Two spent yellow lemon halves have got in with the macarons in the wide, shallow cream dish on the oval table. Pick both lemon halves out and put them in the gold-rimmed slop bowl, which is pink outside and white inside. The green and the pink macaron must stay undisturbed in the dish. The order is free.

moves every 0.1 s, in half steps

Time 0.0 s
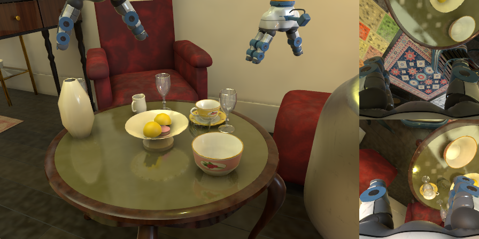C526 R564544444500600500407500464115t500428616i515570617m485570617e615442415 L464519387500600500594500535115t500572616i515429617m485429617e507425341

R499502499 L499502499i500501500m500501500
L501510510503504500500t500495500i500506500m500506500
L502520528504512502500t500488500i500512500m500512500
L506530548506518500500i500512500m500512500
L510538564510524502500t500489499i500511499m500511499
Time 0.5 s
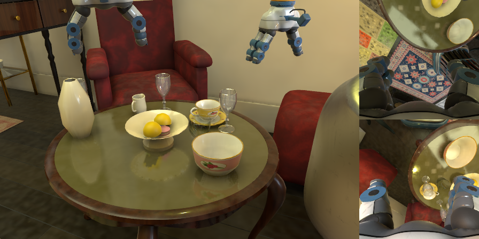C526 R564544444500600500407500464115t500428616i515570617m485570617e615442415 L466523395499600504597500525098t500562616i515441618m485441618e506427344

L514546577510526502500t500490499i500511499m500511499
L515550587510526502500t500489500i500511500m500511500
L516554591511524503500t500488500i500512500m500512500
L517554593511524503500t500496500i500503500m500503500
L516558588510526502500t500488499i500510499m500510499
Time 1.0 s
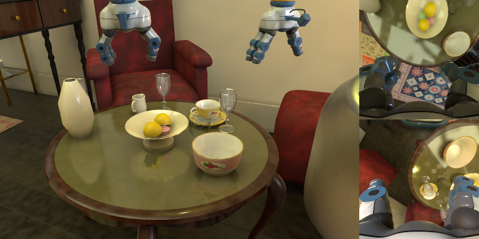C526 R564544444500600500407500464115t500428616i515570617m485570617e615442415 L471537420499599513600501501074t500549616i515453617m485453617e503438358

L515566584510526502500t500497500i500503500m500503500
L514576577511526503500t500493500i500506500m500506500
L511584568511526503500t500500501i500500501m500500501
L508592556511526503500
L507600543511524503500t500501500i500499500m500499500
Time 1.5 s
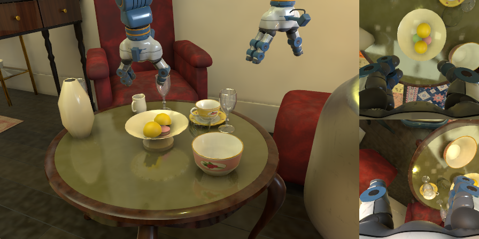C526 R564544444500600500407500464115t500428616i515570617m485570617e615442415 L475560439502597522597504476065t500545616i515457618m485457618e499457371

L503598530511524503500
L501590521511526503500
L499574514510522502500
L500558508507518502500
L500536506504512502500
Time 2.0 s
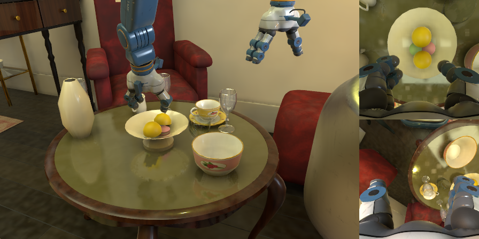C526 R564544444500600500407500464115t500428616i515570617m485570617e615442415 L476580444505596529590508458065t500545616i515457617m485457617e494477374

L499516501503504500500
hold
hold
hold
hold
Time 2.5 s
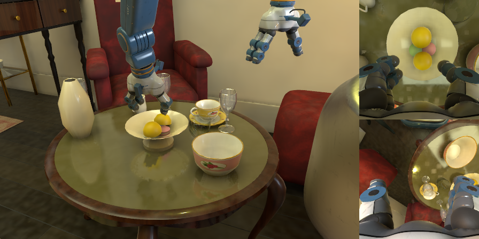C526 R564544444500600500407500464115t500428616i515570617m485570617e615442415 L476580444505595530590508457065t500545616i515457617m485457617e494479374

hold
L497506500
hold
hold
hold
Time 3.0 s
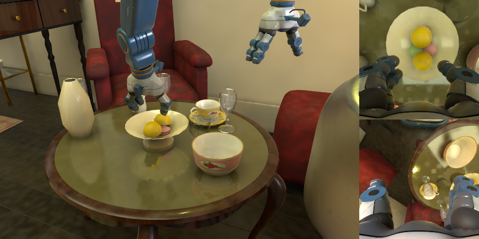C526 R564544444500600500407500464115t500428616i515570617m485570617e615442415 L476581444506595530590508457065t500545616i515457617m485457617e494479374

L499518496t500497500i500503500m500503500
L499536490t500498500i500502500m500502500
L500546489
L500548492t500498500i500502500m500502500
L500548497t500495499i500504499m500504499
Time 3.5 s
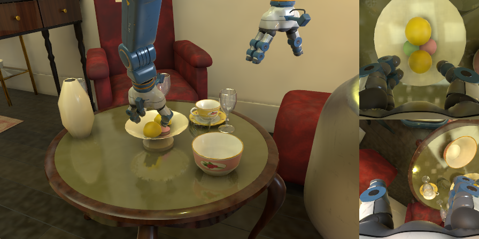C526 R564544444500600500407500464115t500428616i515570617m485570617e615442415 L476591442506595530590508457061t500543616i515459617m485459617e493485374

L500544500t500498500i500501500m500501500
L499534501t500495500i500504500m500504500
L497522503t500498500i500502500m500502500
L500512503t500495500i500505500m500505500
L500508503t500495500i500505500m500505500
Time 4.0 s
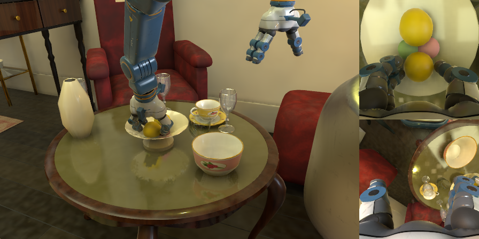C526 R564544444500600500407500464115t500428616i515570617m485570617e615442415 L476597442506595530590508457052t500538616i515463617m485463617e494492375

L499506501t500495500
Lt500501500i500505500m500499500
Li500505500m500499500
hold
Li500502500
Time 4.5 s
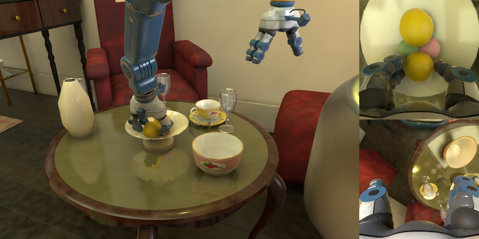C526 R564544444500600500407500464115t500428616i515570617m485570617e615442415 L476597442505595530590508457050t500538616i515468617m485462617e494493375

Lt500496500m500503500
Lt500493499i500503499m500505499
Lt500491498i500505499m500507499
L497502500i500506498
L497490500t500492498i499507498m500508498
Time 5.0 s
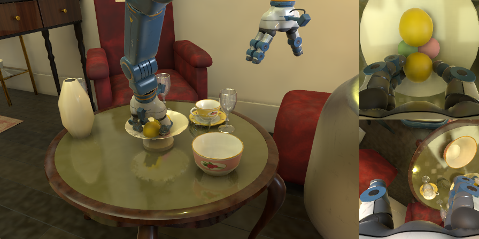C526 R564544444500600500407500464115t500428616i515570617m485570617e615442415 L476597442506595530590508457045t500534616i516470617m484464617e494493375

L499476501m501508498
L500458500494502497500
L504444496488502492500m502508498
L526440487484502488500e511436506
L551444475481502485500
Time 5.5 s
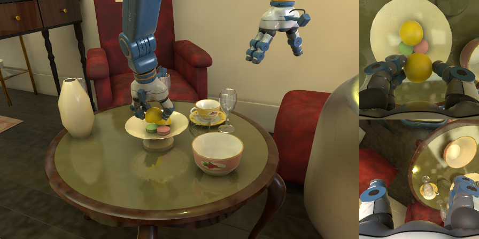C526 R564544444500600500407500464115t500428616i515570617m485570617e615442415 L481583440512597521590498456044t500534616i516471617m483464617e494482375

L571468462479502484500
L584494455478502485500
L591508454478502485500
L593510453479502484500t500493498i498504499m503508498
L590510450481502485500
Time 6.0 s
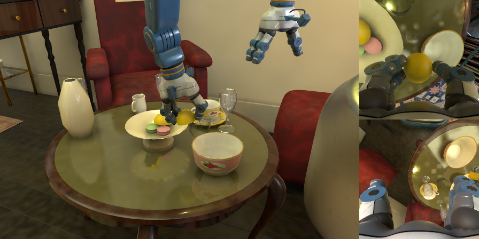C526 R564544444500600500407500464115t500428616i515570617m485570617e615442415 L505581428526597501587477457044t500534616i516471617m484464617e498472377

L588508454481502485500
L581508458478502485500
L569508463479504486500
L555508471484504488500
L541504479488502490500
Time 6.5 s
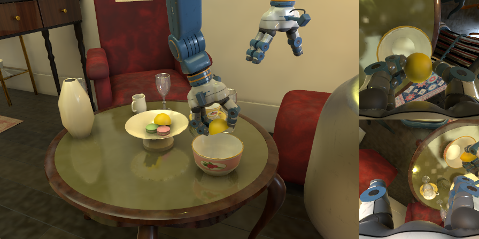C526 R564544444500600500407500464115t500428616i515570617m485570617e615442415 L524583417536592483582460460044t500534616i516471617m484464617e502471381

L520502490493500493500
hold
Li497504499m504508498
hold
L499506499
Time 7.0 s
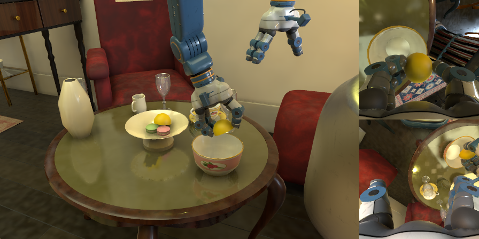C526 R564544444500600500407500464115t500428616i515570617m485570617e615442415 L525583417538590481582457461044t500534616i516471617m484464617e503472381

L499524499
L496544498
L496562498
L497572500
L499570499
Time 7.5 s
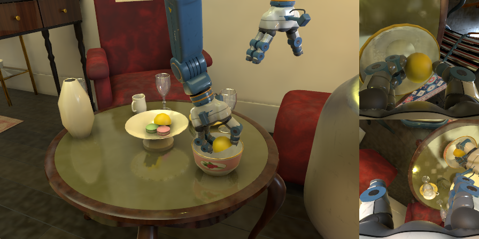C526 R564544444500600500407500464115t500428616i515570617m485570617e615442415 L525598416539590481581457461044t500534616i516471617m484464617e503483383

L499558499501498501500
L499540499
L499526501
hold
L499504499
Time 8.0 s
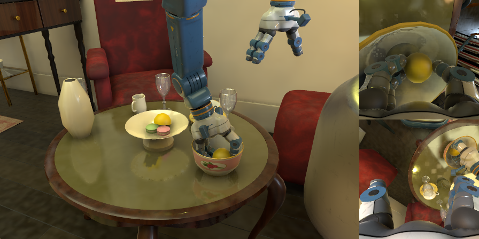C526 R564544444500600500407500464115t500428616i515570617m485570617e615442415 L525605417538591482582458462044t500534616i516471617m484464617e504492384

hold
hold
Lt500495499i498503499m502506499
L497500500t500498500i499501500m501502500
Lt500501500i500499500m500499500
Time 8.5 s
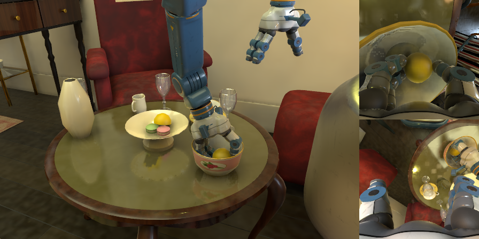C526 R564544444500600500407500464115t500428616i515570617m485570617e615442415 L525605416538591482582458462045t500535616i516470617m484464617e504492384

L500500500t500501500i500498500m500499500
Lt500502500i500498500m500498500
Lt500502500i500497500m501498500
Lt500502500m501498500
L497498500e504492504
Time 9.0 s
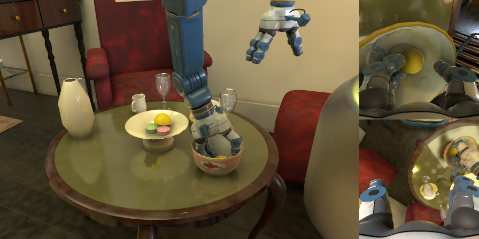C526 R564544444500600500407500464115t500428616i515570617m485570617e615442415 L525605416538591482582458462050t500537616i516467617m484461618e504491384

L497486500e500480500
Re517494504 L499470499e503462503
L500450500
L499436501501502501500t500503500i499494500m500497500
L491420508505502506500m500499500
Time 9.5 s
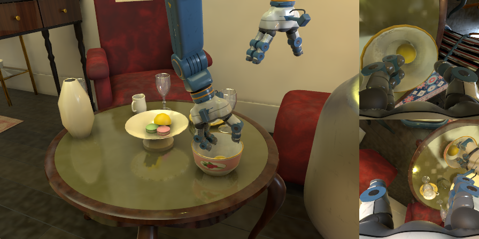C526 R564544444500600500407500464115t500428616i515570617m485570617e615442415 L525592417537591483582460460053t500539616i516465617m485460618e502481383

L478418517507504510500t500503500i499494500
L457442539509506516500t500502500
L440472558512506519500
L431494566512506519500
L428506569513506518500
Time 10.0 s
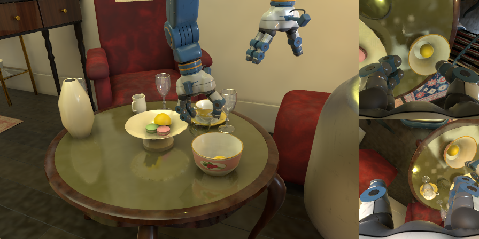C526 R564544444500600500407500464115t500428616i515570617m485570617e615442415 L511580431521597492585478453058t500541616i515460617m485460618e506470383

L428510569513506518500
L426510568513506520500
L428508569513506520500
L431508569513506520500
L435510562513506520500
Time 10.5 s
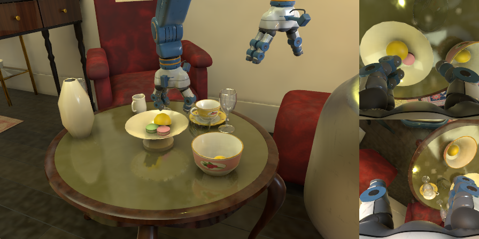C526 R564544444500600500407500464115t500428616i515570617m485570617e615442415 L492582450503600503584499447058t500541616i515460617m485460618e509482388

L445508553513506518500
L459506541511506515500
L471506527508504512500
L484506515505502506500
hold
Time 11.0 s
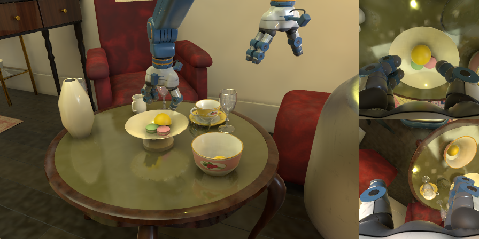C526 R564544444500600500407500464115t500428616i515570617m485570617e615442415 L484583458494599511582511444058t500541616i515460617m485460618e511492390

L497502500501500501500
hold
hold
L500526500
L501550499501498499500
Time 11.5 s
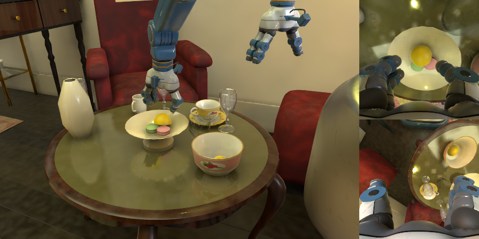C526 R564544444500600500407500464115t500428616i515570617m485570617e615442415 L484586458493599511582512444058t500541616i515460617m485460618e512493390

L500562500
L497556503501498499500
L497544500
L497530503t500497500i500503500m500503500
L498518504t500495500i500505500m500505500
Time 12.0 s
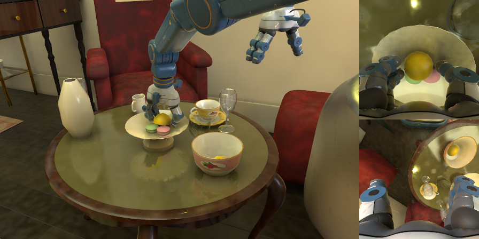C526 R564544444500600500407500464115t500428616i515570617m485570617e615442415 L484597458494599511583512445057t500540616i515461617m485460618e515509389

L499510501m500505500
Lt500495500i500505500m500505500
Lt500495500i500505500m500500499
L497504503t500501500i500505500
Lt500501500i500505500
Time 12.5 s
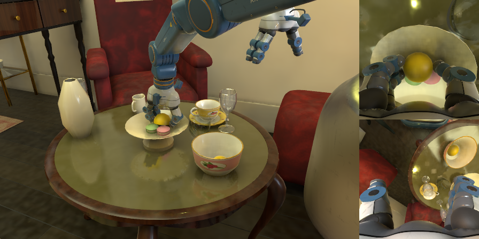C526 R564544444500600500407500464115t500428616i515570617m485570617e615442415 L484598458494599511583512445049t500536616i515467617m485462617e515510389

Lt500498500i500501500m500501500
Lt500494499i500501500m500504500
Lt500491498i500503499m500506500
Lt500491497i500505498m500507499
Lt500491497i500506498m501508498
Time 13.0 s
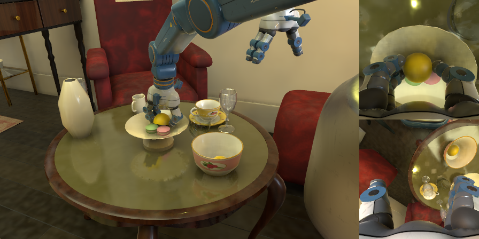C526 R564544444500600500407500464115t500428616i515570617m485570617e615442415 L484598458494599512583512445045t500533615i516468617m484463617e515510389

hold
L497496503t500493498
L499484501i499505499
L497468500499500499500
L497450500
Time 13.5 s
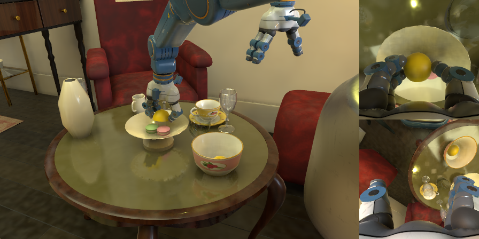C526 R564544444500600500407500464115t500428616i515570617m485570617e615442415 L484593458494599511583511445042t500532615i516470617m484464617e514504389

L509440492497500497500m502507499
L527436473496500496500
L543450452494498497500e497376494
L559476437494498497500m502508498
L571500427494500497500
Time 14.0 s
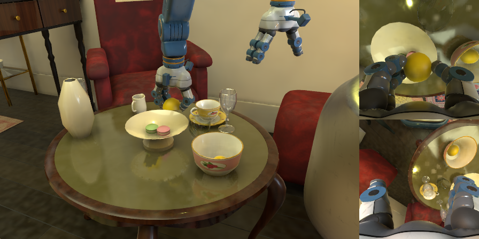C526 R564544444500600500407500464115t500428616i515570617m485570617e615442415 L495580447496600507584507446042t500532615i516470617m484465617e510477388

L574508424494500497500
L573510422493500495500
L573508422493500495500
L570508428494500497500
L562508435494500497500
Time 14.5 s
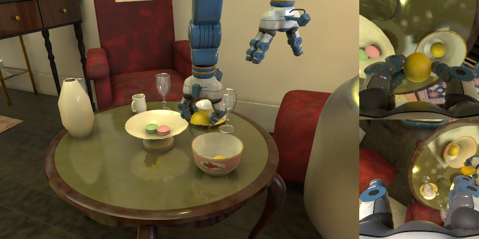C526 R564544444500600500407500464115t500428616i515570617m485570617e615442415 L515582426499600503584503445042t500532615i516470617m484465617e517461388

L550506445494500497500
L539506459496500496500
L525504474497500497500
L510504488i498503499
hold
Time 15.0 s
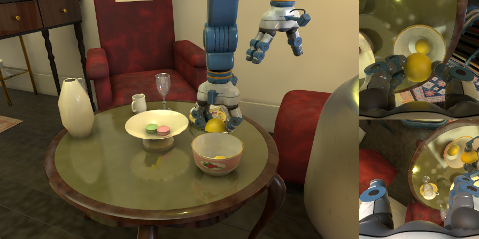C526 R564544444500600500407500464115t500428616i515570617m485570617e615442415 L522583418500600500584500445042t500532615i516470617m484465617e522458389

L499502499
hold
L499510499
L499528499
L497546497
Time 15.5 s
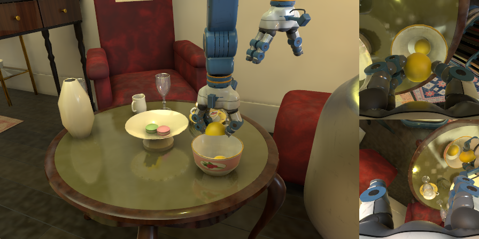C526 R564544444500600500407500464115t500428616i515570617m485570617e615442415 L523587418500600500584500445042t500532615i515470617m484465617e522460390

L497560497
L499562499
L500556500
L500546500
L499530499
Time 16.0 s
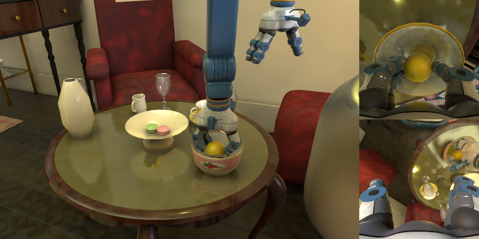C526 R564544444500600500407500464115t500428616i515570617m485570617e615442415 L522601418501600500584499445042t500532615i515470617m484465617e522473394

L499516499
hold
hold
hold
hold
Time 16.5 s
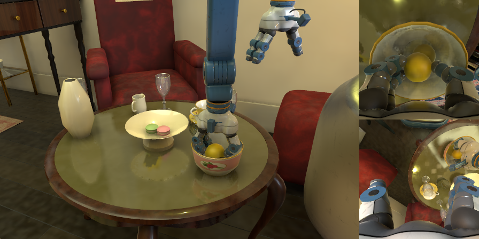C526 R564544444500600500407500464115t500428616i515570617m485570617e615442415 L522602418500600500584500445042t500532615i515470617m484465617e522475394

Lt500495499m502506498
L499500499t500498500i499501500m501502500
L499498499t500501500i500499500m500499500
L500496500t500501500
L500492500t500502500i500498500m500498500
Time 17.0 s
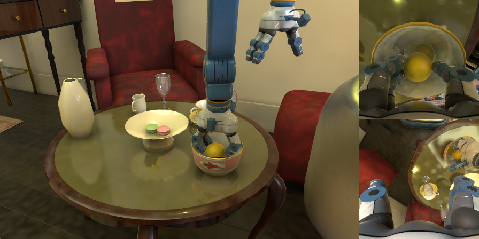C526 R564544444500600500407500464115t500428616i515570617m485570617e615442415 L523601418500600500584500445045t500534616i516469617m484463617e522474394

L499486499t500499500i499500500m500501500
L499474499t500502500i500497500m500498500
L499460499t500509500i500490500m501492500
L499442499t500511500i500487500m501491500
L497428500500502500500t500510500m501493500
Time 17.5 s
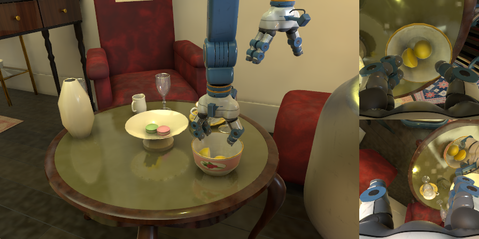C526 R564544444500600500407500464115t500428616i515570617m485570617e615442415 L522589418500600500584500445059t500541616i515461617m484457617e522465392

L493418498i500493500m500497500e510422472
L488414492e504420463
L477414486e502424458
L470418485e499430455
L465430483e496442455
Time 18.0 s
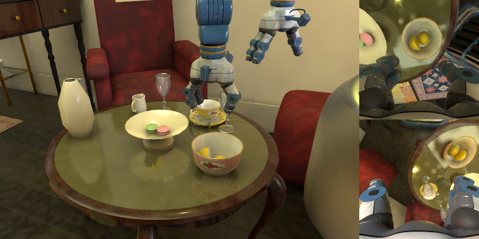C526 R564544444500600500407500464115t500428616i515570617m485570617e615442415 L517565415500600501583500445067t500545616i515456617m484456617e519445380

L464444482e497454459
L470456485e501464469
L479468489e505472479
L489486494e512484492
L494498497e515492502
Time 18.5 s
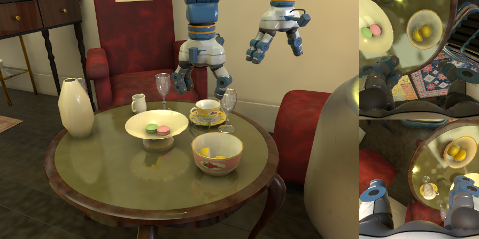C526 R564544444500600500407500464115t500428616i515570617m485570617e615442415 L512556412500600500583500445067t500545616i515456617m484456617e516437370

Le517494506
hold
hold
hold
hold
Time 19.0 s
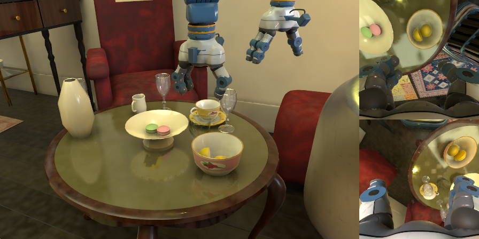C526 R564544444500600500407500464115t500428616i515570617m485570617e615442415 L511556412500600500583500445067t500545616i515456617m484456617e516437370

hold
hold
hold
hold
hold
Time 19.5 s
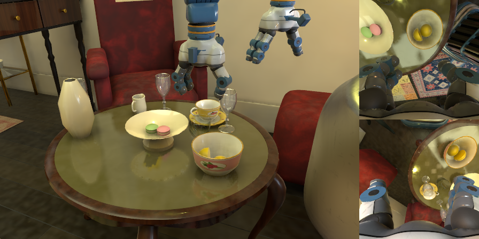C526 R564544444500600500407500464115t500428616i515570617m485570617e615442415 L511556412500600500583500445067t500545616i515456617m484456617e516437370

hold
hold
hold
